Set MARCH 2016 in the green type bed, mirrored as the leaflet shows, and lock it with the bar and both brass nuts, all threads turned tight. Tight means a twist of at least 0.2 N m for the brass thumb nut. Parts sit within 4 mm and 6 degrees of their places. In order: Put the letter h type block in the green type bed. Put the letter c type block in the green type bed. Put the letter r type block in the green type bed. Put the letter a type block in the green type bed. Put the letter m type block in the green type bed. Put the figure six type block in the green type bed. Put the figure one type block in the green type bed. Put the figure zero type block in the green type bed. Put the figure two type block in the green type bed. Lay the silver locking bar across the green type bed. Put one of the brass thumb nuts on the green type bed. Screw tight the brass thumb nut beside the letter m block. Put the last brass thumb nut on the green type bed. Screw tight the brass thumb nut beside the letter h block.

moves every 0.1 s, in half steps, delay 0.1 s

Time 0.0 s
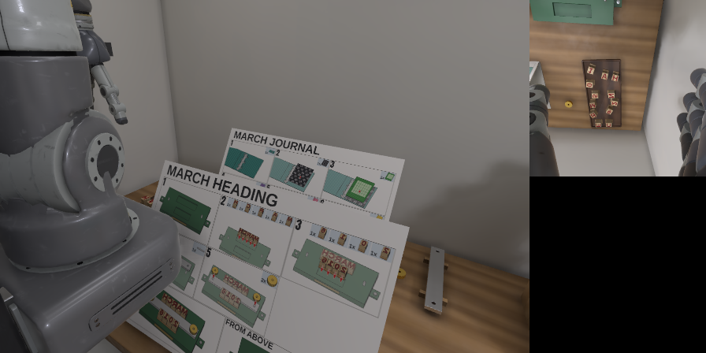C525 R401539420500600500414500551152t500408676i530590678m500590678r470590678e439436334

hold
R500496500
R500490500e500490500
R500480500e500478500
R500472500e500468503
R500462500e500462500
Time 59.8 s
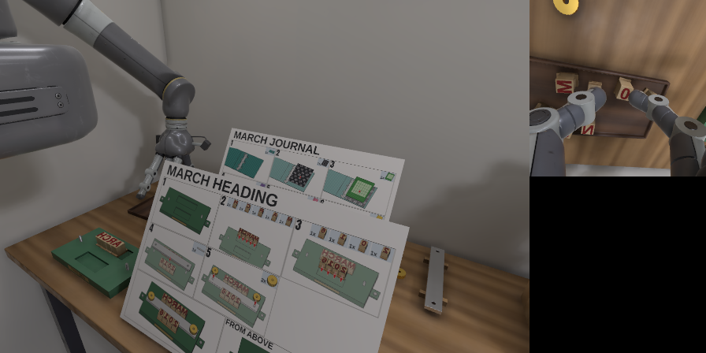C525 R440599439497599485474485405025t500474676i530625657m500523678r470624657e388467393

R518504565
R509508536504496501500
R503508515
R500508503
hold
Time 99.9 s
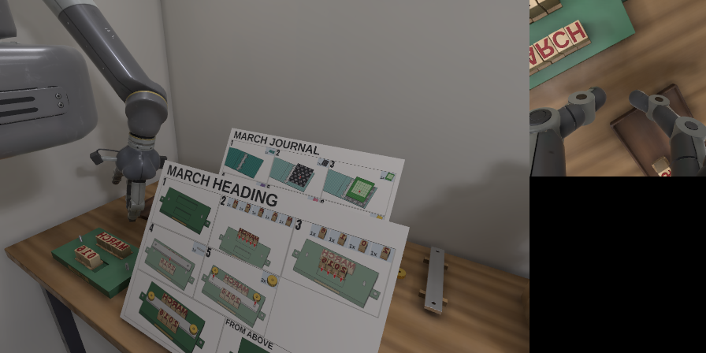C525 R417599408472596499461490592026t500474676i530625657m500523678r470625657e392446390

R508498562500604500500e530478504
R508500562500604500500e524480502
R508500562500604500500e518480500
R505498562500604500500e514486499
R504498564500602500500e516488500
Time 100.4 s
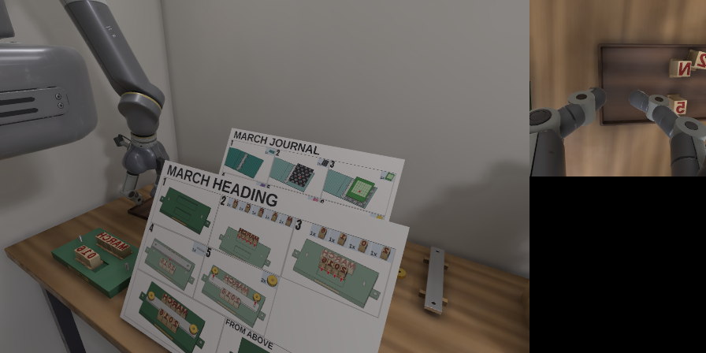C525 R420599426484596521558492581026t500474676i530625657m500524678r470625657e401440392

R504500564500600500500e525492505
R505500562502596501500e531500510
R506498558502586501500
R504498551500578500500
R503500547500570500500
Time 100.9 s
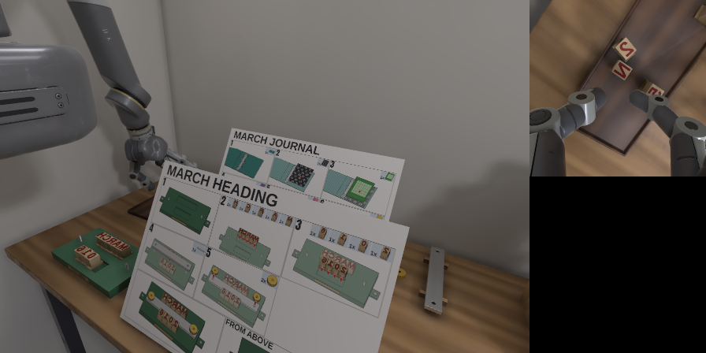C525 R422599444506596526600493501026t500474676i530625657m500524678r470625657e409439394

R502500541500562500500
R504500535500552500500
R504500529502542501500e480520502
R501498524502534501500e476520501
R500500518501526498500e486516501
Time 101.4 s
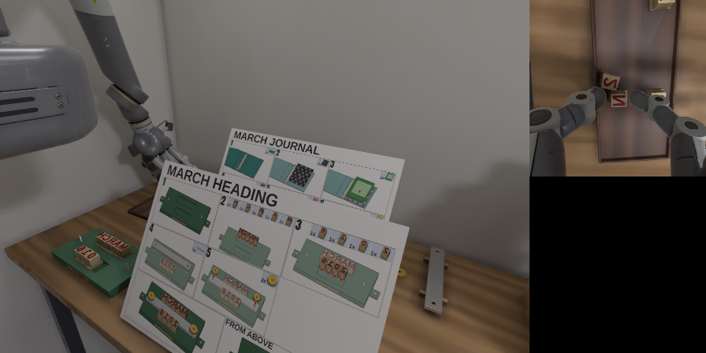C525 R424599454518597518584494446026t500474676i530625657m500524678r470625657e409444396

R503504513501518498500e490514502
R504506508500510500500e490514502
R500508503500504500500
R499508502
R500504500
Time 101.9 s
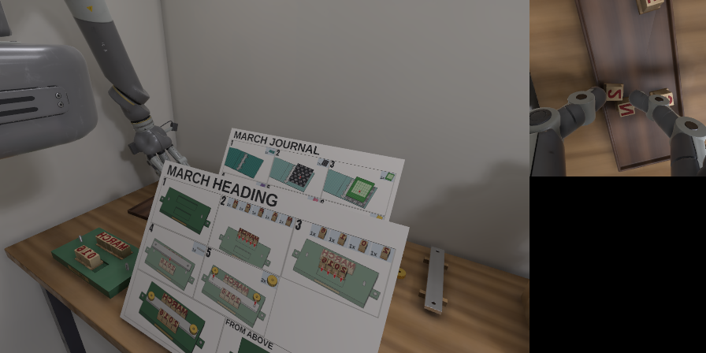C525 R424600457521597515574494434026t500474676i530625657m500524678r470625657e406448396

hold
hold
hold
R500506500
R500514500
R498522499500498500500
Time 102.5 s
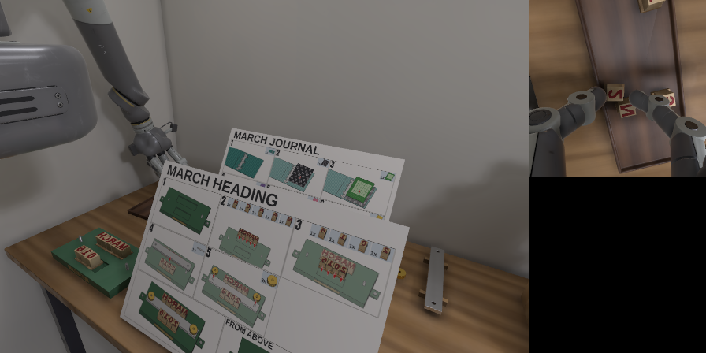C525 R424601457521596515575494434026t500474676i530625657m500524678r470625657e406449396

R498524499
R497520500500498500500
R500516500t500505500m500496500
Rm500495500
Rt500506500m500495500
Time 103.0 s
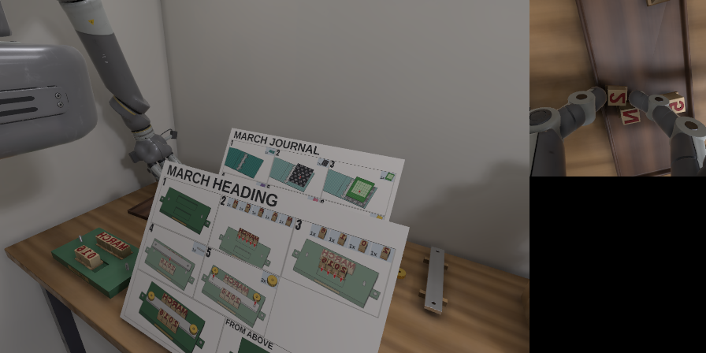C525 R423607457521597515576494435024t500475676i530625657m500523678r470625657e405454398

Rt500500499m500499500
R500500500t500504498i500499501m500494498r500499501
Rt500508497i500493506m500489496r500495504
Rt500510497m500485494r500491508
Ri500492506
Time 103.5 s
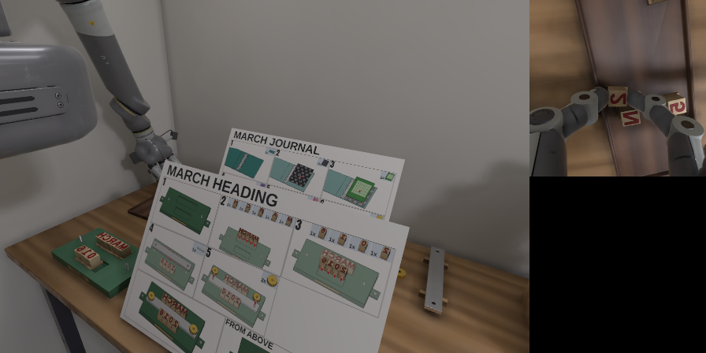C525 R423607457521597515576494435018t500478676i530623658m500519678r470623658e405454398

Ri500492506r500492506
Rt500509497i500492506r500492506
R500496500i500492505r500492505
R500478500i500492505r500492505
R501460498i500492505r500494504
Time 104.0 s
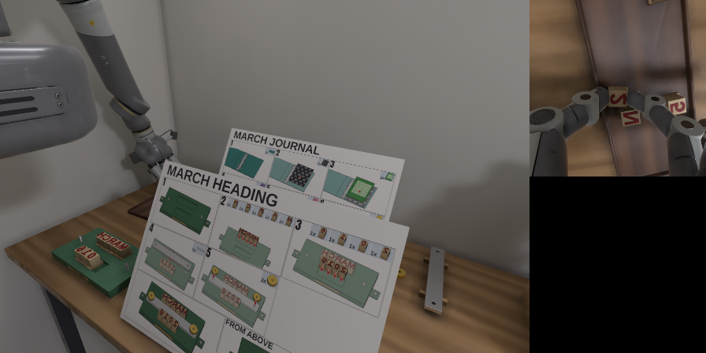C525 R423607457521597516576494435017t500479676i530610668m500519678r470611668e405454398

R501450496500496500500i500492505r500493504
R500452494500494500500i500492504
R499470492500488500500
R500492484500478500500i500496502r500497501
R501500477500470500500i500497501r500497501
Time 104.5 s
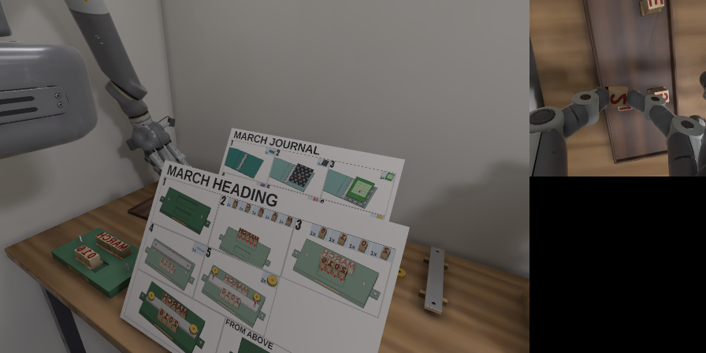C525 R423596456520596517579494439017t500479676i530598675m500519678r470601674e406444395

R499500473500462500500i500497501r500497501
R499500467500450500500r500496502
R499500460500442500500
R502500454500434500500
R500500448500424500500
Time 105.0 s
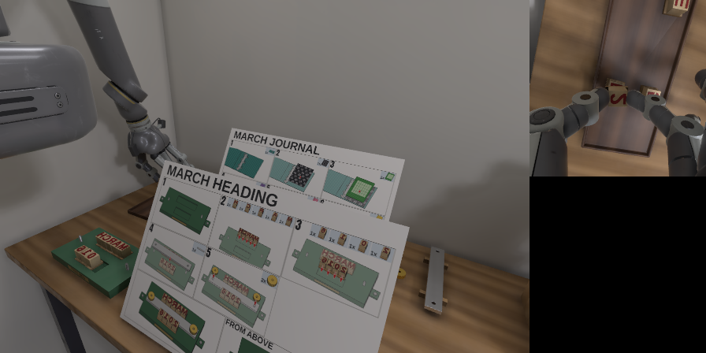C525 R423596448512596524597494477017t500479676i530594676m500519678r470596676e409438393

R499500442499414502500
R500500438499408502500e544484500
R501500433499402502500e536490501
R498500431497396500500
R500502432498394499500e533496504
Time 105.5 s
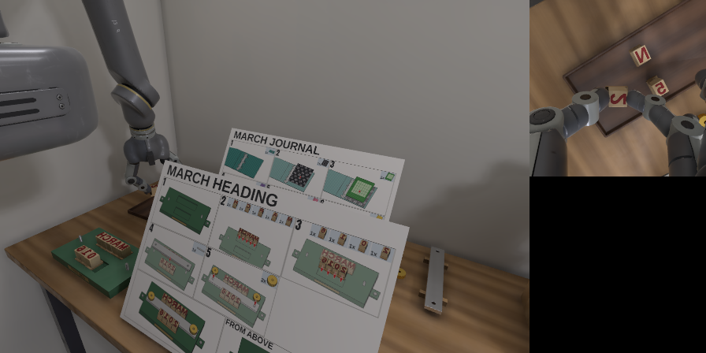C525 R422596432490596525581494558016t500479676i530594676m500519678r470595677e418433393

R500502432499392502500e513502503
R497502432499394502500e496506502
R496502434498394499500e479508500
R496502434498394499500e464510499
R496500434497394500500
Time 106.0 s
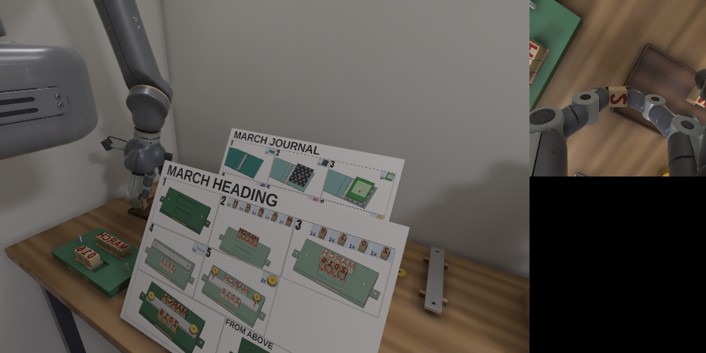C525 R421596412474596504491493599016t500479676i530594676m500519678r470595677e419434393

R496500434498394499500
R493502434500394497500
R490502434498392499500
R490502437498394499500
R490502437500398497500
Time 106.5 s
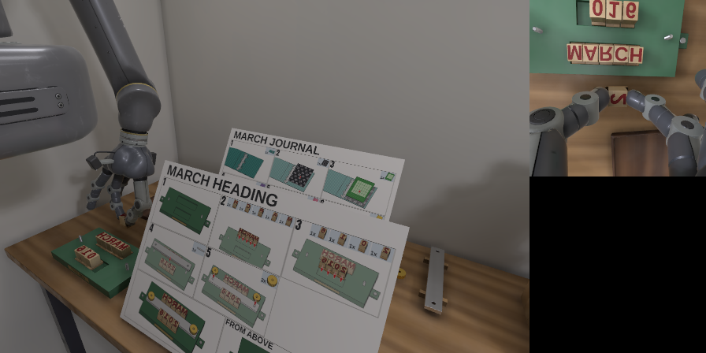C525 R419596393483596479410493543016t500479676i530594676m500519678r470595677e405435391

R490502437500402497500
R491500443501412498500
R491500448501420498500
R493500455501430498500
R492500460501438498500
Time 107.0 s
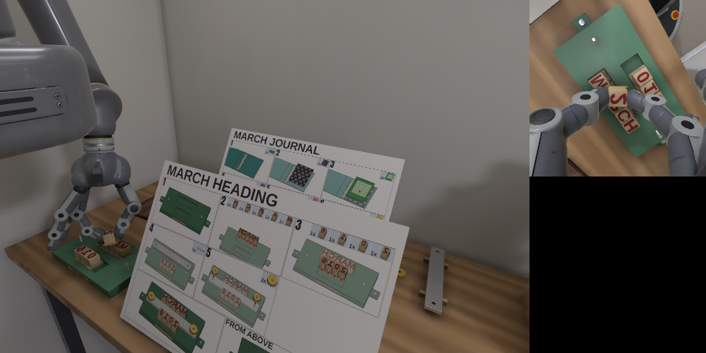C525 R417596376506597474411494456016t500479676i530594676m500519678r470595677e390434384

R496500465500448497500
R497500469498458499500
R497500476500466500500
R497502482500476500500
R499512489500486500500
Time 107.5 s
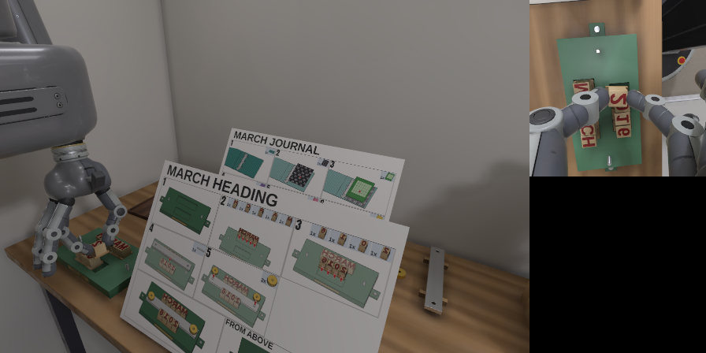C525 R416596367517596480441494419016t500479676i530594676m500519678r470595677e385432380

R501520493500492500500
R500524497
R500524500
R500514500
hold
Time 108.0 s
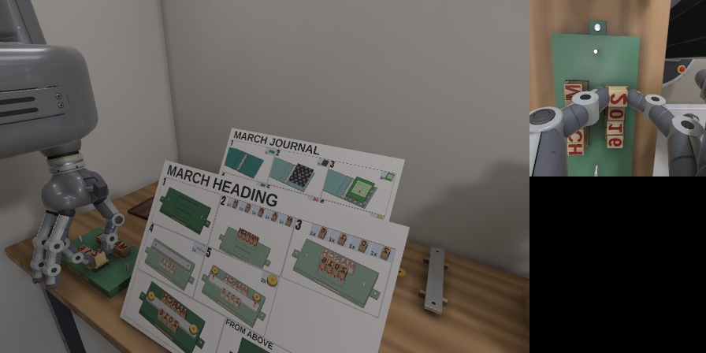C525 R416601365519596481447494415016t500479676i530594676m500519678r470595677e386437383

hold
hold
R499504502
R495506503
R493506505
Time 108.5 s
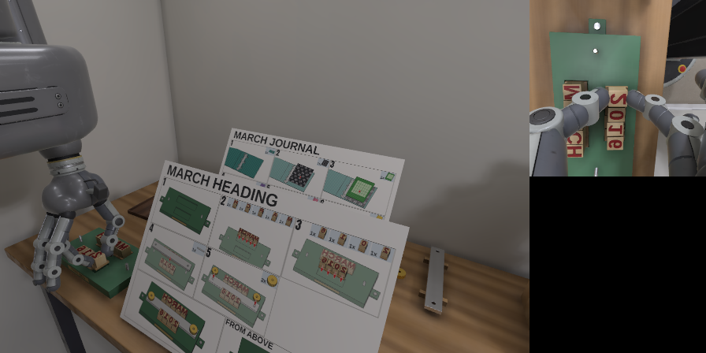C525 R416602365519596482447494415016t500479676i530594676m500519678r470595677e387438384

R495506503
R497508503
R499510502
R500510500
R501508498
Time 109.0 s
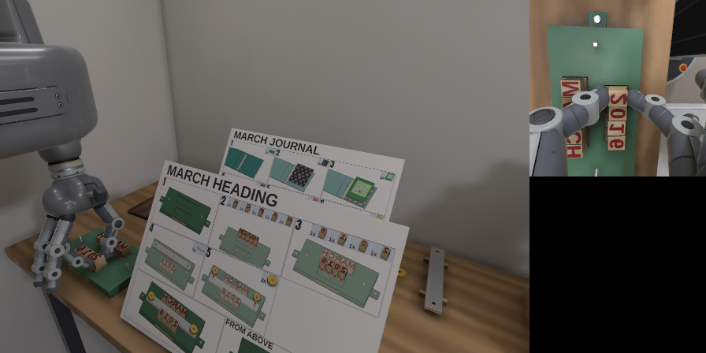C525 R414604366519596481447494415016t500479676i530594676m500519678r470595677e385440384

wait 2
Rt500507498m500489496
R500500500t500502499m500496499
Rt500499500m500501500
Rt500498500m500502500
Rt500497500m500503500
Rt500496500m500504500
Rt500495500i500514493m500504500r500515492
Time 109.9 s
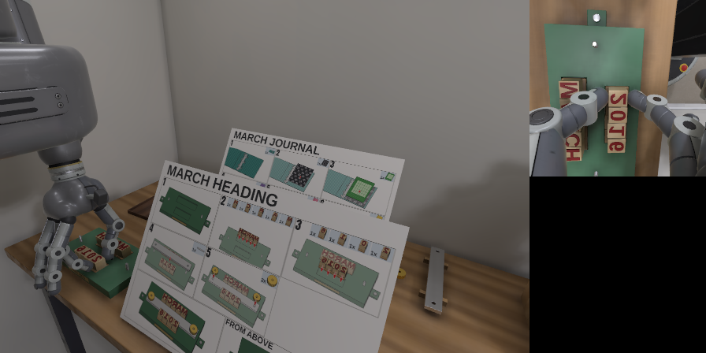C525 R414605366519596481447494415021t500477676i530594676m500521678r470595677e386441385

Rt500495500i500517491r500522487
Rt500495500i500517490r500521486
Ri500516489r500514490
Ri500513490r500509492
Rt500496501i500509493r500506495
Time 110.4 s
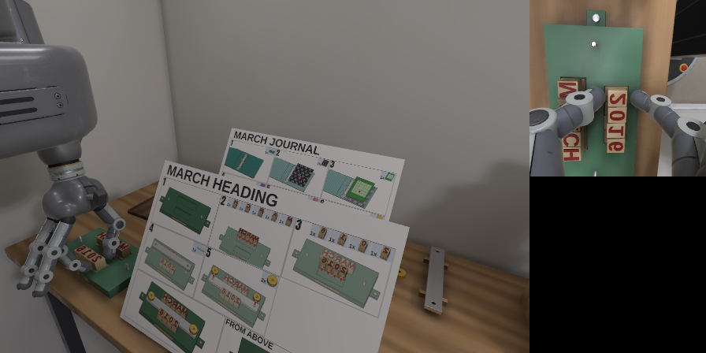C525 R414605366519596482447494415029t500473675i530615665m500525678r470618662e385441385

Ri500505496
hold
R502498501r500504496
R502480501r500503497
R502460501500500500500t500497501r500503497
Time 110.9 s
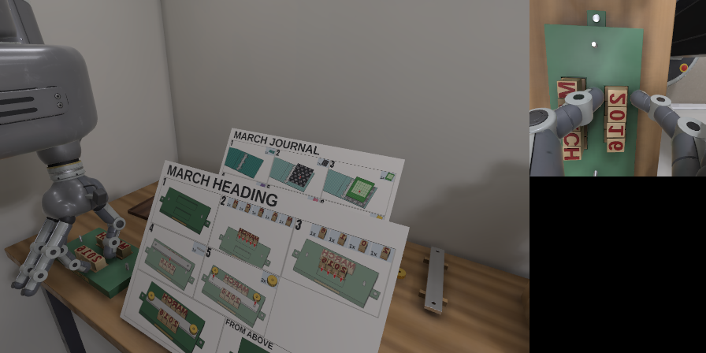C525 R414604366519596482447494415031t500471676i530625657m500525678r470622659e385441384

R500450500t500501500r500504496
R498454499t500502500e487456466
R498474499
R501492498t500502500
Rr500503497
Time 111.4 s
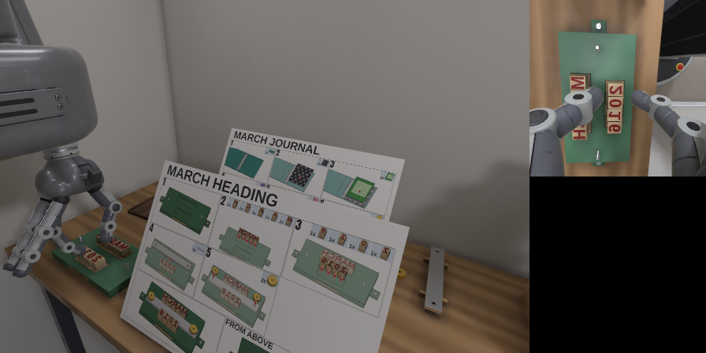C525 R414594366519597482447494415031t500471676i530625657m500525678r470622659e383430377

hold
Rr500504496
hold
Rm500501500
Rt500491503i500495504m500510503
Rt500470507i500485511m500526505
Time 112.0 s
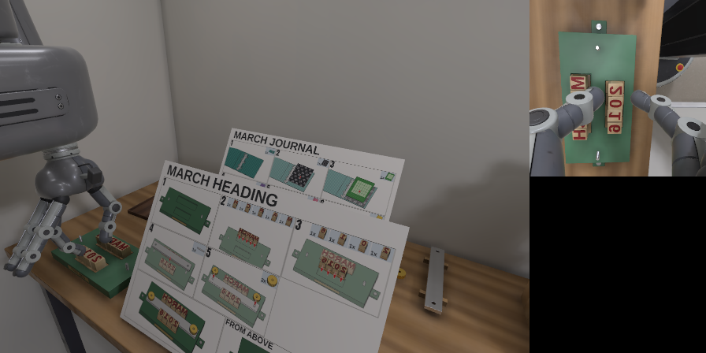C525 R414594366519596482447494415031t500472676i530624657m500526678r470622660e383430377

Rt500449503i500477515m500548503
Rt500446497i500473515m500548498r500503497
Rt500464494i500480510m500533495
Rt500482495m500520495
Rt500489496i500496502
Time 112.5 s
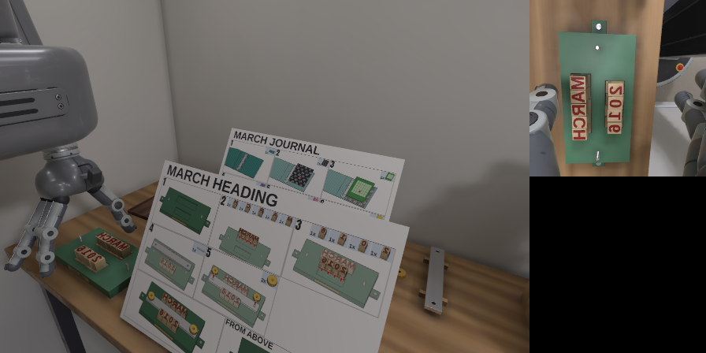C525 R414594366519596482447494415145t500414678i530593677m500583680r470621661e383430377

Rr500503497
R502498504503502500500t500501499i500494501m500496500r500504496
R508490515510506498500t500512500i500487500m500488500
R514478530521514497500i500488500m500488500
R523462556538528492500t500510499i500490499m500489499
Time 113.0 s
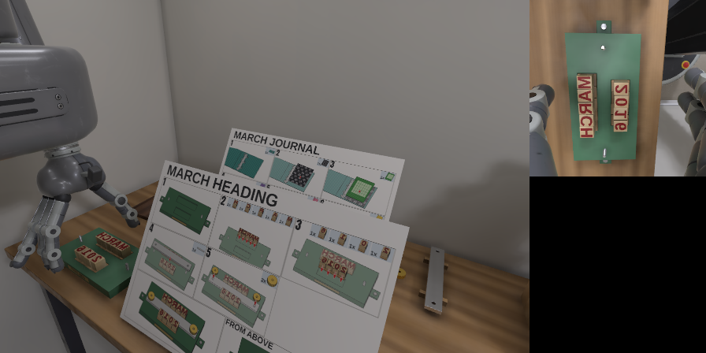C525 R415593369519597486444499417141t500416677i530580679m500581679r470620661e384429377

R535448579551540486500t500508499i500489500m500489500
R539440587556548477500t500507499i500488500m500489500
R539438587556552471500t500507500i500488500m500488500
R535440571543550476500t500507500i500488500m500488500e473480464
R538446551528548485500t500508500i500495500m500495500e526472493
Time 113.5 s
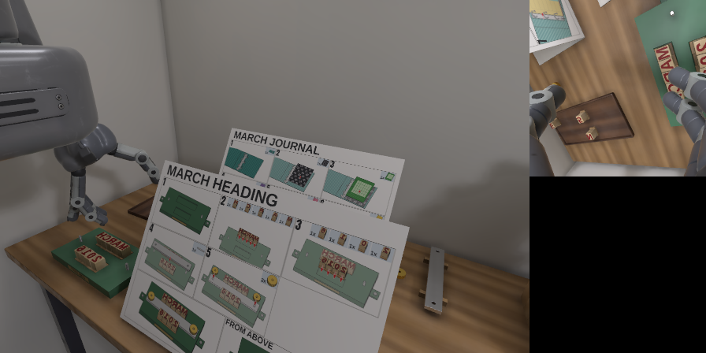C525 R425578391539590520421543456112t500427676i530563678m500563678r470620661e388418371

R552442538518552491500t500509500i500495500m500495500e566460506
R562430526512560502500t500510500i500496500e599440494
R571416515511568512500t500507500i500499500m500499500e621426477
R583406513514576514500t500501500i500497500m500497500r500504496
R591402516515580513500t500502500i500499500m500499500r500505496
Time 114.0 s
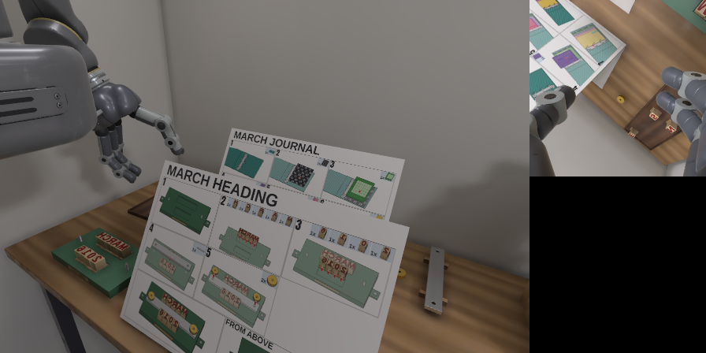C525 R442558398547588507412546514095t500438676i530557678m500557678r470620661e408404368

R589402515517580511500t500504500m500499500
R585406514516578509500t500503500i500498500m500498500
R578418510515568504500t500501500i500499500m500499500
R568436510510558503500t500502500i500498500m500498500
R556460505506546505500i500501500m500501500r500502498
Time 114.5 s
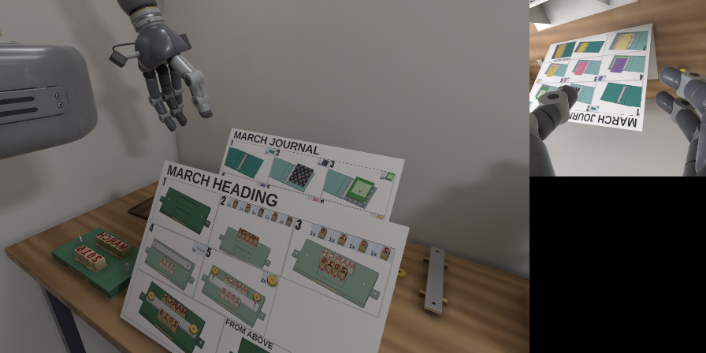C525 R465533401538592491441531574091t500440676i530555678m500555678r470623659e432389351

R550480503503540505500m500501500
R552494497501540508500
R559500495500544513500r500503497
R572502492503550515500
R583502489506560518500
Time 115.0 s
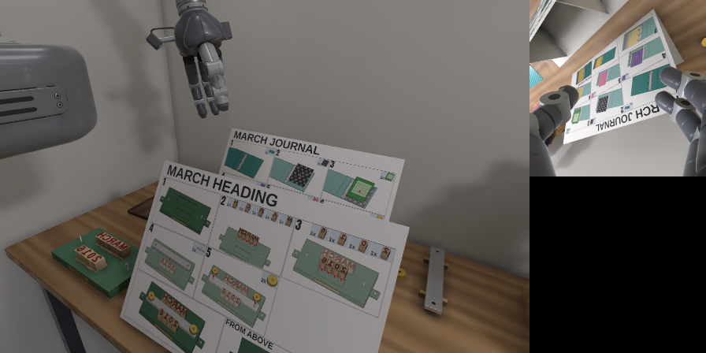C525 R479529400523595480475526593090t500442676i530555678m500555678r470622659e441389351

R594502485509570521500
R602502484510576522500
R608502481515580520500
R609502479520582517500
R607502478522584514500
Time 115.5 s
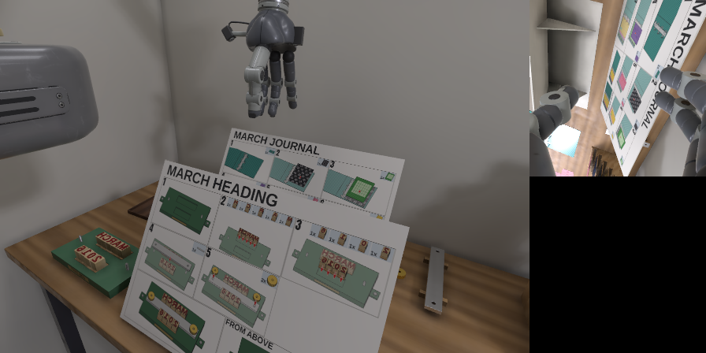C525 R506530396491599486539517590090t500442676i530555678m500555678r470622659e460395353

R603502477525584511500
R600504477526584506500
R602502476527586502500
R599502476527586499500
R592504478525584495500
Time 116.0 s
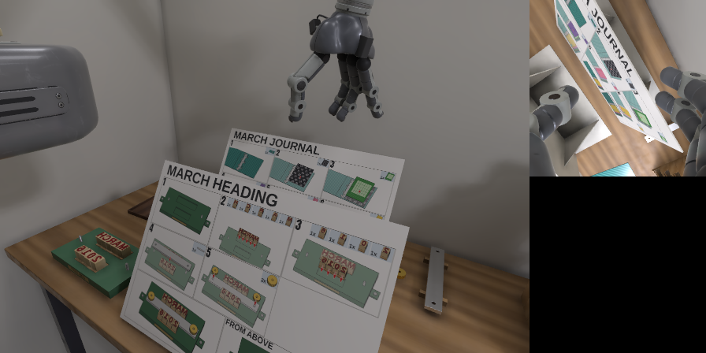C525 R537530390487596524596505528090t500442676i530556678m500555678r470622659e478398344

R585504480523578491500
R575502485520572488500
R563502487516562487500
R553502490510552488500
R540502492509542489500
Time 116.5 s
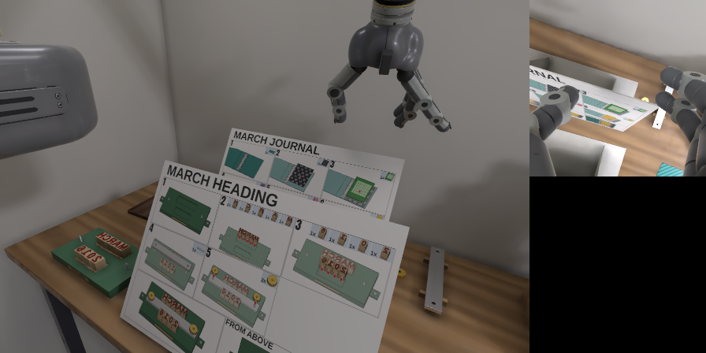C525 R557531386514591539595498470090t500442676i530556678m500556678r470622659e481398339

R529502496508532491500
R518502497502520494500
R508500499501510496500
R503500503500504497500e495500506
Re495500506
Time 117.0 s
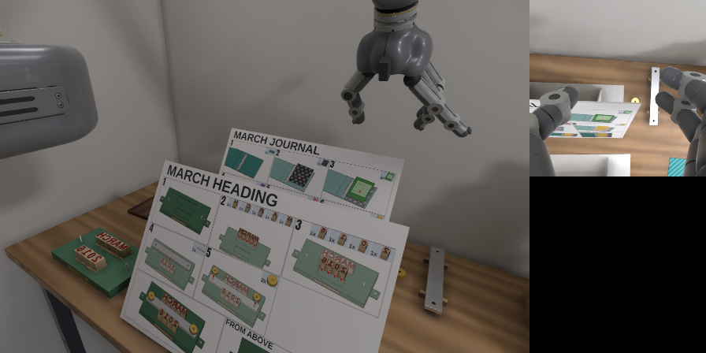C525 R564531385528588538586495449090t500442676i530556678m500556678r470622659e481397339

hold
hold
R501500498
B500500501
R501500498500502500500 B500500502
R501500498 B499500504
